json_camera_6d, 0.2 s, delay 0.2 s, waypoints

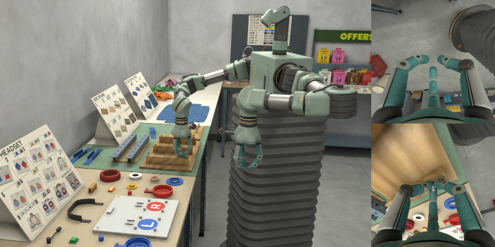R -21 143 1747, -1 96 29, 32 28 -91, 4, tips 0 -9 146, 9 5 146, -9 5 146. L 210 148 1300, -1 96 29, -20 -29 94, 21, tips 0 19 146, 16 -9 147, -16 -9 147. Base. Camera 702, 1 -96 -29
{"right": {"position": [-0.021, 0.143, 1.747], "rotation": [0.948, -0.083, 0.307, 0.318, 0.281, -0.906], "gripper": 0.004, "thumb": [0.000, -0.009, 0.146], "index": [0.009, 0.005, 0.146], "middle": [-0.009, 0.005, 0.146]}, "left": {"position": [0.210, 0.148, 1.300], "rotation": [-0.979, 0.048, -0.196, -0.202, -0.286, 0.937], "gripper": 0.021, "thumb": [0.000, 0.019, 0.146], "index": [0.016, -0.009, 0.147], "middle": [-0.016, -0.009, 0.147]}, "base": [0.000, 0.000, 0.000]}

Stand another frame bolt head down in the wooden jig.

{"right": {"position": [-0.021, 0.143, 1.746], "rotation": [0.951, -0.079, 0.299, 0.309, 0.281, -0.908], "gripper": 0.008, "thumb": [0.000, -0.012, 0.146], "index": [0.011, 0.007, 0.146], "middle": [-0.011, 0.007, 0.146]}, "left": {"position": [0.210, 0.148, 1.300], "rotation": [-0.979, 0.047, -0.196, -0.202, -0.285, 0.937], "gripper": 0.021, "thumb": [0.000, 0.019, 0.147], "index": [0.016, -0.009, 0.147], "middle": [-0.016, -0.009, 0.147]}, "base": [0.000, 0.000, 0.001]}
